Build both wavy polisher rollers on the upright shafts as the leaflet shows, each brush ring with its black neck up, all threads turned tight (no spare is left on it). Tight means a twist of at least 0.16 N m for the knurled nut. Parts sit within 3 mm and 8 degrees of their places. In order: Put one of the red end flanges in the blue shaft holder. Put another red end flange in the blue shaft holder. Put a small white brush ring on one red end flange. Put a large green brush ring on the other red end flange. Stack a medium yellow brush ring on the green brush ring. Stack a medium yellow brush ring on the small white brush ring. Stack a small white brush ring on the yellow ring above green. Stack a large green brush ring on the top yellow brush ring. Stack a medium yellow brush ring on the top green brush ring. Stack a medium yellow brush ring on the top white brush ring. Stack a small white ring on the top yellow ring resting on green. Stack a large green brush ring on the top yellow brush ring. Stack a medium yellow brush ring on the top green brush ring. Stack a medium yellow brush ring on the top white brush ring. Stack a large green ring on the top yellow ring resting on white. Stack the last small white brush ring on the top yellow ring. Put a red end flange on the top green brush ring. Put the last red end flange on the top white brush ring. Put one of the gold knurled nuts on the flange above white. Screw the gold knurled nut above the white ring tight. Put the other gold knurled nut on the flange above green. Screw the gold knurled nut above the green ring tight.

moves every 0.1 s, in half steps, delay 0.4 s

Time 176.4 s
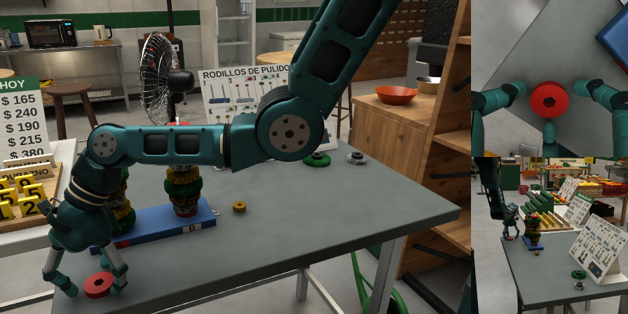C525 R438607364500600500584500554065t500460652i536521653m464521653e517538367

R499464498t500511494i485492492m516491492
R500436500500506500500t500515493i482490490m520489490
R501414502500512500500t500513495i484491493m516490493
R504400505500520500500t500514495i483490492m518490492
R504396509500524500500t500515494i481489491m520488491
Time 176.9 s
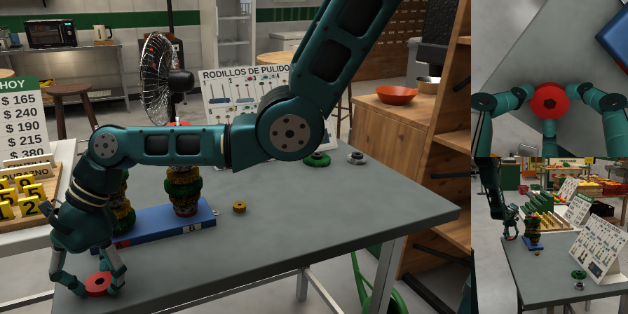C525 R438607364500600500584500554045t500470653i527515654m472516654e518538367

R503398515502524499500t500516494i480488491m521488490
R502398520500524497500
R501400532499522498500
R501402542499520498500
R496406550502516499500
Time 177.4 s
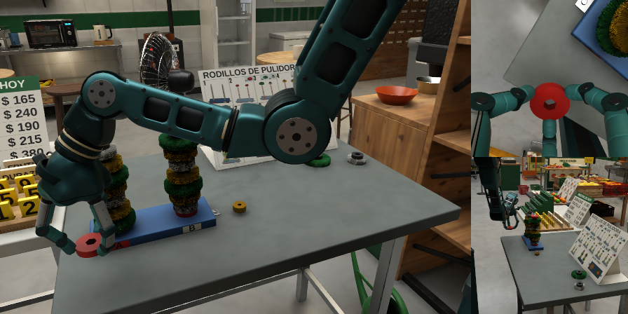C525 R438584365499600500590501543043t500471652i526515652m473515652e519539366

R495412558502514499500
R492422567500514497500
R488432575499514498500
R486454582500514500500
R486476582502514499500
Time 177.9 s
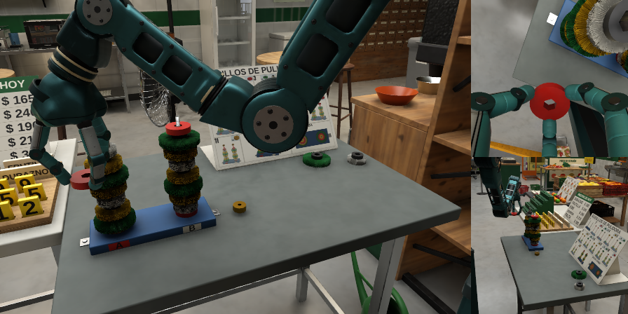C525 R439558374499600500597501525043t500471652i526515652m473515652e512535370

R488494565502510499500
R492502543500506500500
R495502521
R499500506
hold
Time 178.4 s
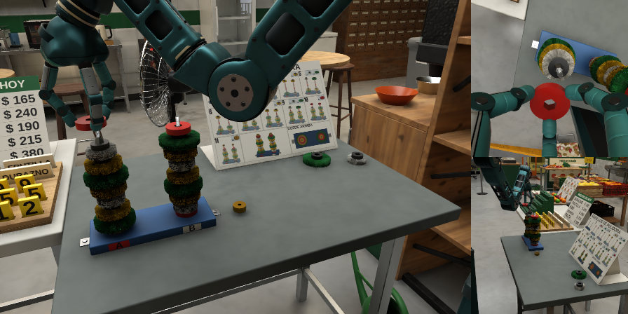C525 R436543394500600500599500512043t500471652i526515652m473515652e502527380

hold
R500506500501504502500
R500512500501508502500
R500520500500506500500
R500526500
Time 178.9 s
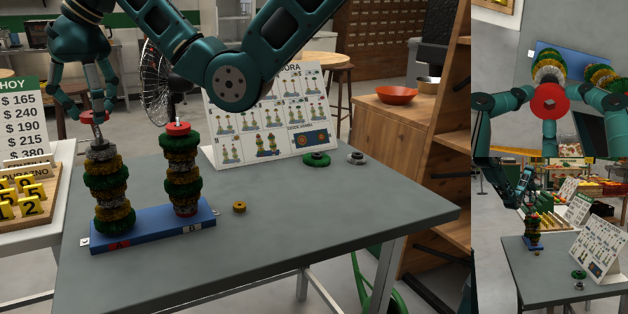C525 R434543400500600500600500509043t500471652i526515652m473515652e501526383

R500530500
R500530500
R500530500
R500526500
R500516500
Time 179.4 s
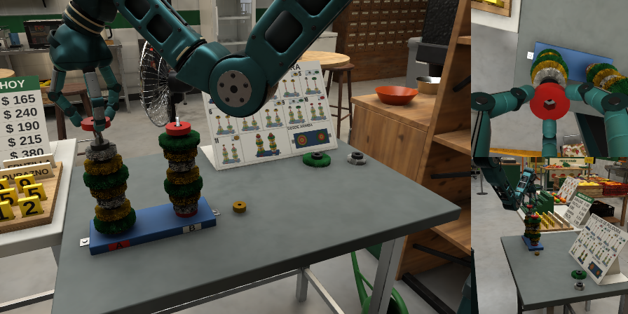C525 R434546400500600500600500505043t500471652i526515652m473515652e503528382

hold
hold
hold
R500498500t500508497i490494496m511493496
Rt500501500i499500500m501500500
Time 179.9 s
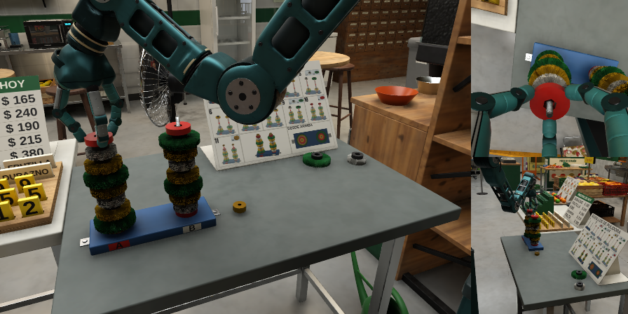C525 R434554400500600500600500505043t500471652i526515652m473515652e505530381

R500496500t500499500i501500500m499500500
Rt500498500i501501500m499501500
Rt500498500i501501500m499501500
Rt500498500i502501500m498501500
Rt500494500i505503500m495503500
R500498500500502500500
R502482503
R507464513500506500500
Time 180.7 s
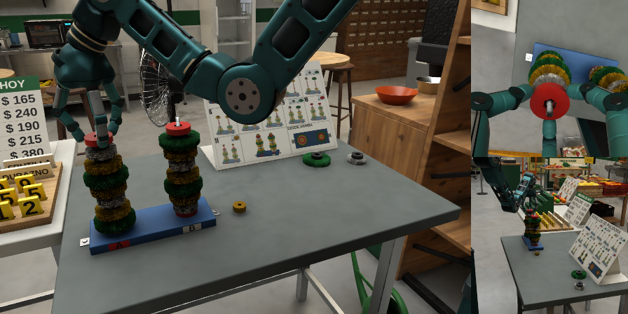C525 R434554400500600500600500505048t500468652i528516653m471517653e505530381

R517460544500514500500
R531470576500520500500
R538494596500524500500
R540522599499524498500
R541544597499524498500
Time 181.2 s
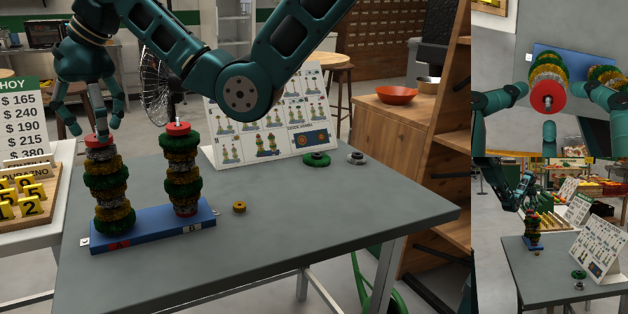C525 R435550401500600500600500503060t500462652i533519653m466519653e504529382

R541554591502526499500
R543562583503526500500
R544570574501526502500
R550576565500524500500
R554578557502524499500
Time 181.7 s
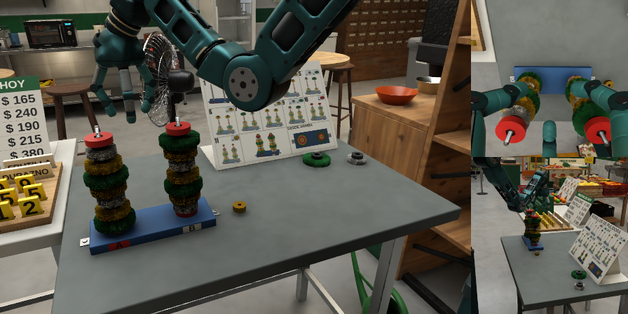C525 R444551424500600499598500482060t500462652i533519653m466519653e509528391

R557578545503522500500
R558574532503518500500
R546558519501512502500
R531538509500508500500
R517520503
